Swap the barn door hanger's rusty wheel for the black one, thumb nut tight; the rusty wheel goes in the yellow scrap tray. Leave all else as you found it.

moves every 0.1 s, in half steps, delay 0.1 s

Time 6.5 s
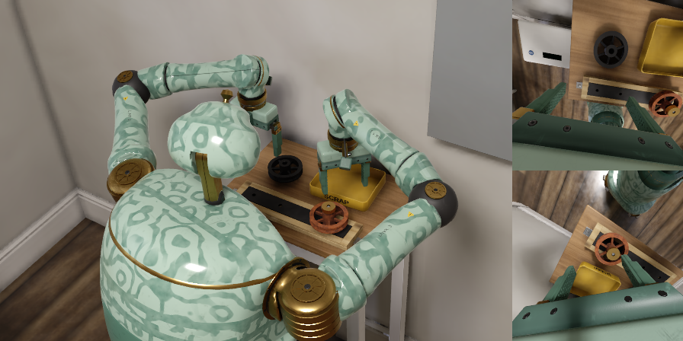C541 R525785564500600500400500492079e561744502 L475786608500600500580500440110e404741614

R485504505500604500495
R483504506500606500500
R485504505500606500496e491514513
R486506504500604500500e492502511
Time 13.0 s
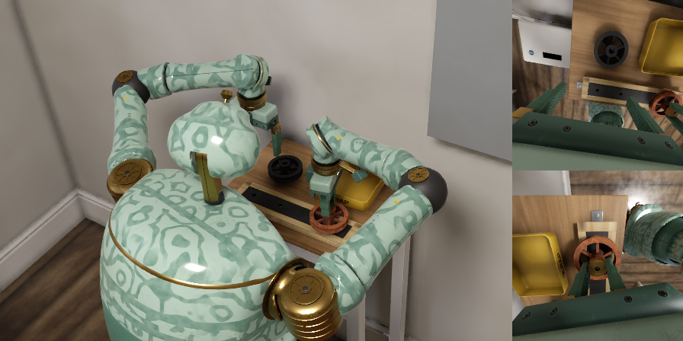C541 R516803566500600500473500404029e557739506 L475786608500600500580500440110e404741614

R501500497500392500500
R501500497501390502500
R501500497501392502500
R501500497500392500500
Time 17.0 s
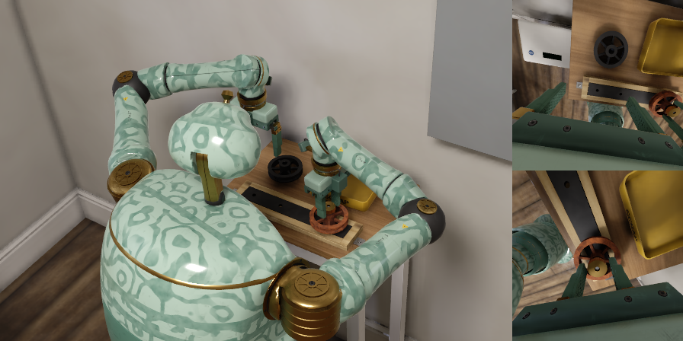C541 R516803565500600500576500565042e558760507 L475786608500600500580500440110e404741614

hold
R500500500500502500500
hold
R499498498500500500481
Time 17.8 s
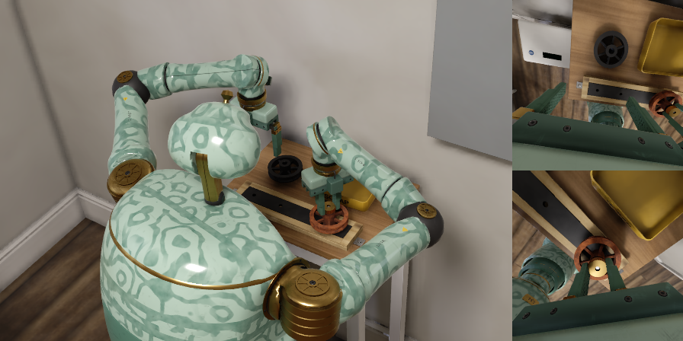C541 R516803565500600500591500541029e557762507 L475786608500600500580500440110e404741614

R499500498500452500500
R499500498500412500500
R499500498500394500500
R499500498500392500500e504478498
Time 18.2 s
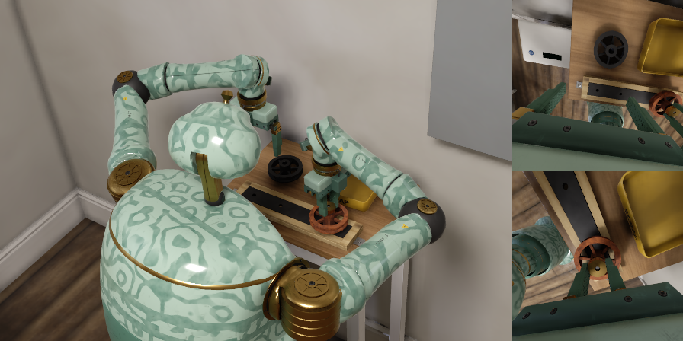C541 R516803565500600500563500577029e558760507 L475786608500600500580500440110e404741614

R499500498500392500500
R499500498500390500500
R499500498502392499500
R499500498502392499500
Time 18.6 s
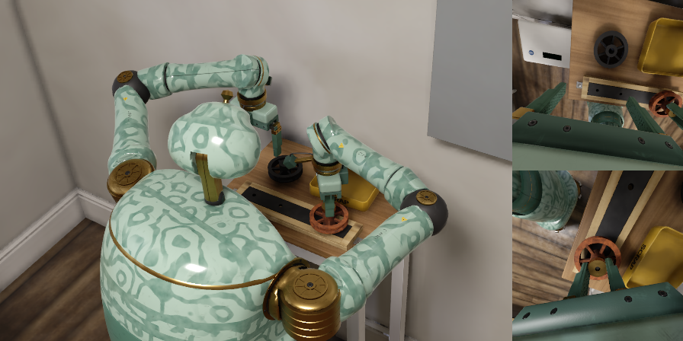C541 R516803565500600500485500599029e558754507 L475786608500600500580500440110e404741614

R499500498500392500500
R499500498500392500500
R499500498500392500500
R499500498500390500500
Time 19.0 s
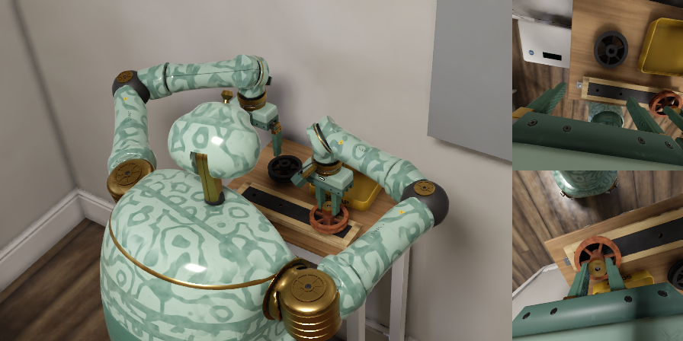C541 R516803565500600500416500555029e558748506 L475786608500600500580500440110e404741614

R499500498501392502500
R499500498501392502500
R499500498500392500500e499490498
R499500498500392500500
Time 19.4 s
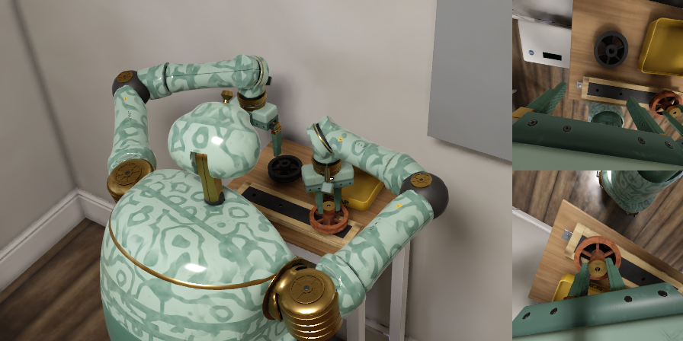C541 R516803565500600500403500475029e558742506 L475786608500600500580500440110e404741614

R499500498501392502500
R499500498501392502500
R499500498500392500500
R499500498500392500500
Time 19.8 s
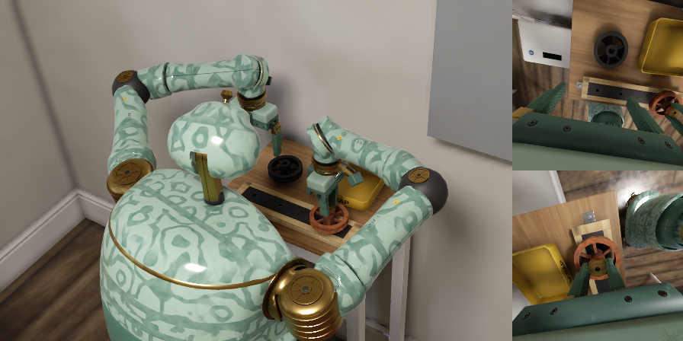C541 R516803565500600500454500411029e557739506 L475786608500600500580500440110e404741614

R499500498501392502500
R499500498501390502500
R499500498500390500500
R499500498502392499500
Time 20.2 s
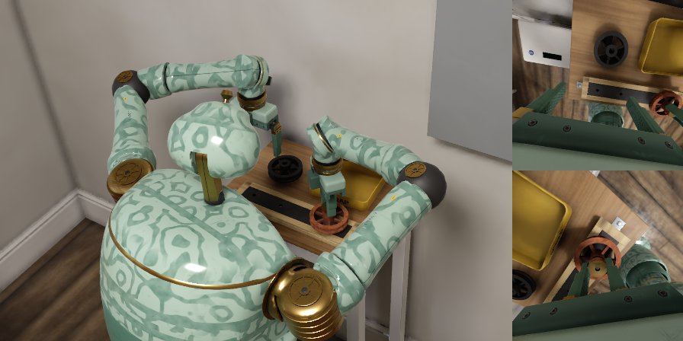C541 R516803565500600500535500406029e556736506 L475786608500600500580500440110e404741614

R499500498503392501500
R499500498501398502500
R501500497500438500500
R499500498500480500500
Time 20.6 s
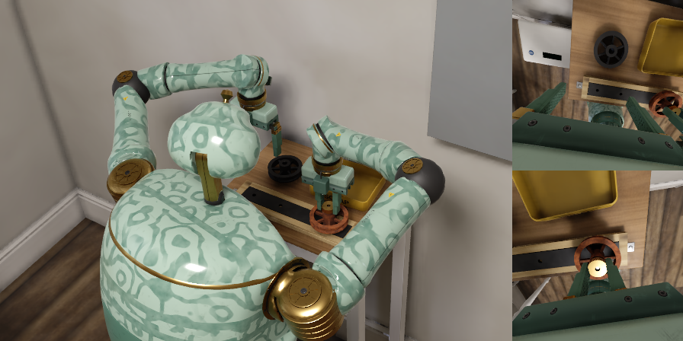C541 R516802566500600500590500457029e555733506 L475786608500600500580500440110e404741614

hold
hold
R499500498500500500513
hold
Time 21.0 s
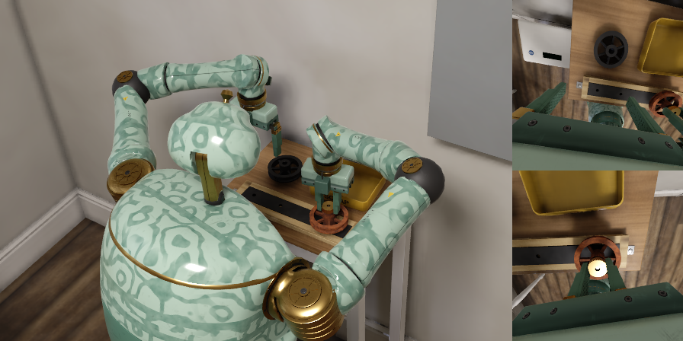C541 R516802565500600500592500460031e555733506 L475786608500600500580500440110e404741614

hold
hold
R499498498500526500500
R499498498500570500500
R500498500500600500500
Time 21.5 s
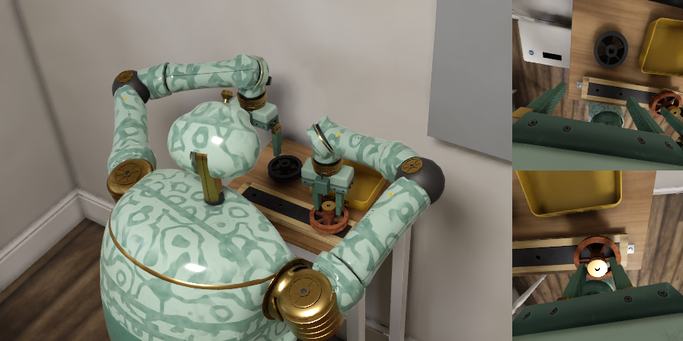C541 R516803565500600500588500453042e555733506 L475786608500600500580500440110e404741614

R500500500500608500500e506518499
R499500498500608500500
R499498498500608500500
R499498498500608500500
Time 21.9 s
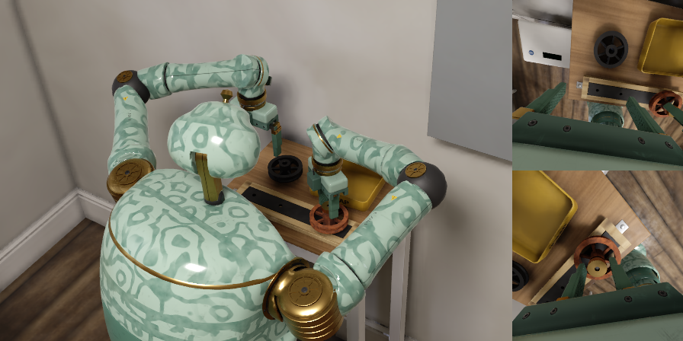C541 R516803565500600500528500404042e556736506 L475786608500600500580500440110e404741614

R500500500500608500500
R500500500500610500500
R499500498500608500500
R499500498499608498500
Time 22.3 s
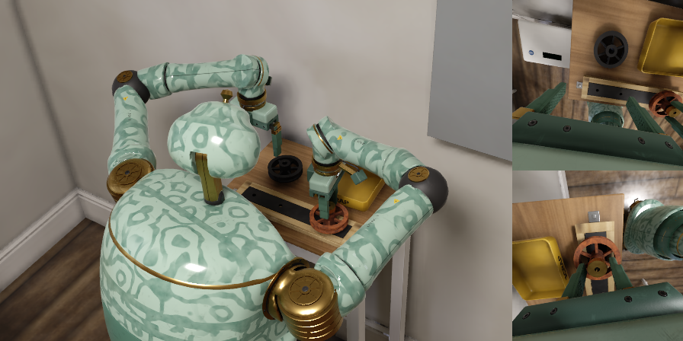C541 R516803565500600501447500415042e557739506 L475786608500600500580500440110e404741614

R499498498500608500500e504526503
R500498500500608500500
R500500500500610500500
R499500498500608500500
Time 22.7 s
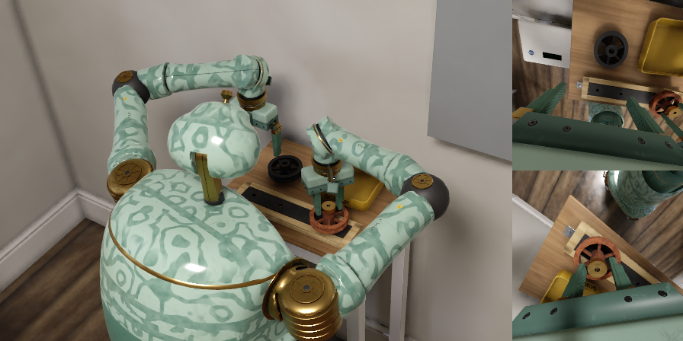C541 R516803565500600500402500482042e558743506 L475786608500600500580500440110e404741614

R499500498500608500500
R500498500500608500500
R499500498498608501500
R497500499498608501500
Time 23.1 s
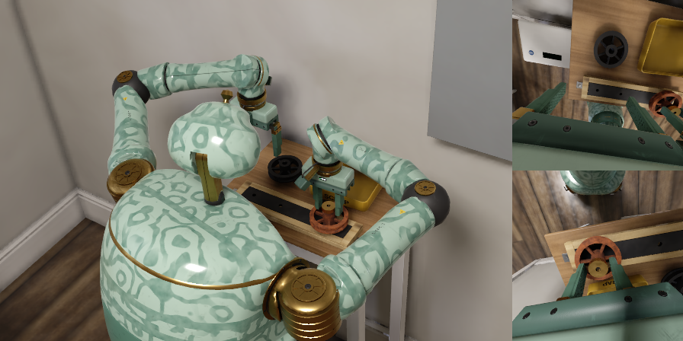C541 R516803565500600501421499561042e559748506 L475786608500600500580500440110e404741614

R498500501499608498500
R500498500499608498500
R499500498500608500500e498532501
R499500498500608500500
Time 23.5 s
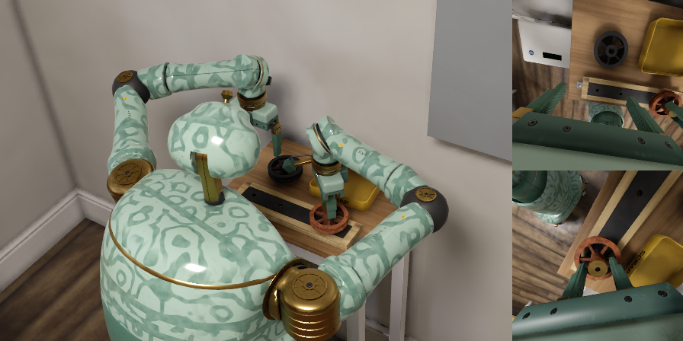C541 R516803565500600500492500600042e558752506 L475786608500600500580500440110e404741614

R500500500500608500500
R500498500500610500500
R499498498500608500500
R499500498500584500500
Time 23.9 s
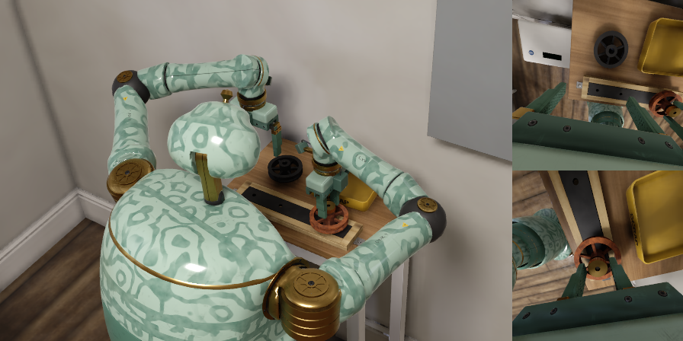C541 R516803565500600501569500573042e558759506 L475786608500600500580500440110e404741614

R500500500500538500500
hold
hold
hold
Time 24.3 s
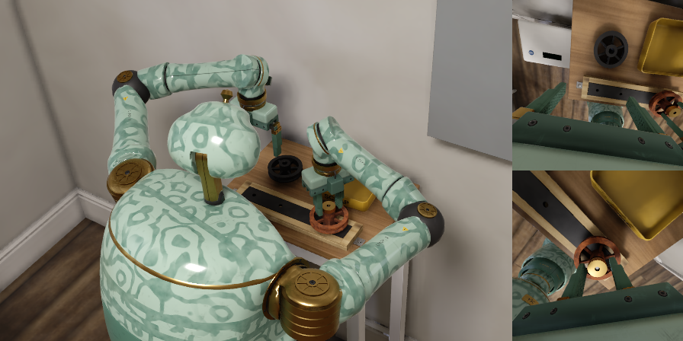C541 R516803565500600501591500542042e557762507 L475786608500600500580500440110e404741614

R499500498500500500481
hold
hold
hold
